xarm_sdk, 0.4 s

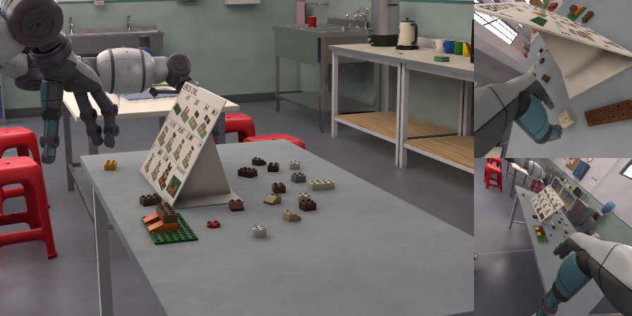R 386 -539 294, 1 0 -100, 66 75 0, 119, tips 21 -14 152, 30 130 154, 6 130 155. L 853 489 61, 25 7 -97, -24 97 1, 26, tips 21 -26 153, 22 -91 155, 9 -55 93. Base. Camera 296 -1836 554, 26 94 -22, 96 -28 -2
right.set_servo_cartesian([385.6, -539.3, 294.1, 179.8, 0.3, 138.4])
right.set_gripper_position(850)
right.move_thumb(21.3, -13.6, 151.9)
right.move_index(29.9, 129.6, 153.6)
right.move_middle(5.8, 130.3, 154.5)
left.set_servo_cartesian([853.2, 488.6, 60.8, 179.6, 14.9, -166.0])
left.set_gripper_position(188)
left.move_thumb(21.1, -25.8, 152.9)
left.move_index(22.1, -90.6, 154.9)
left.move_middle(8.7, -54.5, 92.6)
base.move(0.0, 0.0, 0.0)

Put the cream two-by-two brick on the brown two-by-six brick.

right.set_servo_cartesian([385.5, -539.2, 294.2, 179.8, 0.3, 138.4])
right.move_thumb(21.2, -13.5, 151.9)
right.move_index(30.0, 129.5, 153.6)
right.move_middle(5.7, 130.2, 154.5)
left.set_servo_cartesian([848.6, 489.4, 41.6, 179.6, 14.9, -166.0])
left.set_gripper_position(170)
left.move_thumb(21.1, -27.3, 153.4)
left.move_index(22.2, -87.6, 154.9)
left.move_middle(8.0, -54.5, 92.5)
base.move(0.1, -0.1, 0.0)
